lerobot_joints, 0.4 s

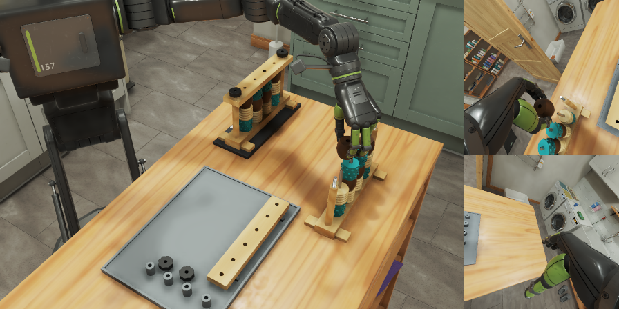R joints 91 33 -55 87 -121 100 -138, 580 -179 341, 0 0 -100, 100 0 0, 96, tips 15 -12 123, 21 106 124, 4 106 125, -13 107 122, -28 104 102. L joints 109 60 -107 55 101 -57 -5, 606 526 233, 1 0 -100, -100 -4 -1, 35, tips 14 -20 124, 23 -70 126, 6 -70 125, -10 -42 56, -22 -42 51. Torso joints 454. Base. Camera 1302 27 938, -71 24 -66, 34 94 -2
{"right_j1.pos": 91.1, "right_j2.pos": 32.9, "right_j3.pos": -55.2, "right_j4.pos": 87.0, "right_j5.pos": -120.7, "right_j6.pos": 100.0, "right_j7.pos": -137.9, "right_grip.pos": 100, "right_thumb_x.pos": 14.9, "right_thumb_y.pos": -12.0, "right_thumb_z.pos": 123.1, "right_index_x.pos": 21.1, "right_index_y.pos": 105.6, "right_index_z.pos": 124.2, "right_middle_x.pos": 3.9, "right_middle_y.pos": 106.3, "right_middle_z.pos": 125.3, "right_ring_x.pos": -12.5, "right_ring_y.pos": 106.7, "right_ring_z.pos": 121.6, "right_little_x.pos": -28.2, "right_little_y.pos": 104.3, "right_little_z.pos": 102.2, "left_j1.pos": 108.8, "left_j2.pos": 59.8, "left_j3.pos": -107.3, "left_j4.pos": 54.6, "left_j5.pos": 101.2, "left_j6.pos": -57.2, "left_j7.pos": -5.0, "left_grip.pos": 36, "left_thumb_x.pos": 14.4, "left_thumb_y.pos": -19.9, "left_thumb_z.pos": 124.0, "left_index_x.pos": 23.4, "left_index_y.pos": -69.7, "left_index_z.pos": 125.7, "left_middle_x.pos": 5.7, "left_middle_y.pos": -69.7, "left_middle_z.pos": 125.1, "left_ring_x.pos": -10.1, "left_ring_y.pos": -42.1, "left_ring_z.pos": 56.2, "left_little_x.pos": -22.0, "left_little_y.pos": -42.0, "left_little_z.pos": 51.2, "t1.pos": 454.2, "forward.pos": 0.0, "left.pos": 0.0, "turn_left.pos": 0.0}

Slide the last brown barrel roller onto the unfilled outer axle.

{"right_j1.pos": 91.1, "right_j2.pos": 32.8, "right_j3.pos": -55.2, "right_j4.pos": 87.0, "right_j5.pos": -120.7, "right_j6.pos": 100.0, "right_j7.pos": -137.9, "right_grip.pos": 100, "right_thumb_x.pos": 14.9, "right_thumb_y.pos": -12.0, "right_thumb_z.pos": 123.1, "right_index_x.pos": 21.1, "right_index_y.pos": 105.6, "right_index_z.pos": 124.3, "right_middle_x.pos": 3.9, "right_middle_y.pos": 106.3, "right_middle_z.pos": 125.3, "right_ring_x.pos": -12.6, "right_ring_y.pos": 106.7, "right_ring_z.pos": 121.6, "right_little_x.pos": -28.2, "right_little_y.pos": 104.3, "right_little_z.pos": 102.2, "left_j1.pos": 105.8, "left_j2.pos": 61.4, "left_j3.pos": -106.9, "left_j4.pos": 56.9, "left_j5.pos": 101.2, "left_j6.pos": -54.4, "left_j7.pos": -4.2, "left_grip.pos": 21, "left_thumb_x.pos": 15.9, "left_thumb_y.pos": -32.7, "left_thumb_z.pos": 122.1, "left_index_x.pos": 22.5, "left_index_y.pos": -62.4, "left_index_z.pos": 124.3, "left_middle_x.pos": 5.6, "left_middle_y.pos": -63.5, "left_middle_z.pos": 123.3, "left_ring_x.pos": -10.5, "left_ring_y.pos": -41.5, "left_ring_z.pos": 56.7, "left_little_x.pos": -21.4, "left_little_y.pos": -41.2, "left_little_z.pos": 50.7, "t1.pos": 454.2, "forward.pos": 0.0, "left.pos": 0.0, "turn_left.pos": 0.0}
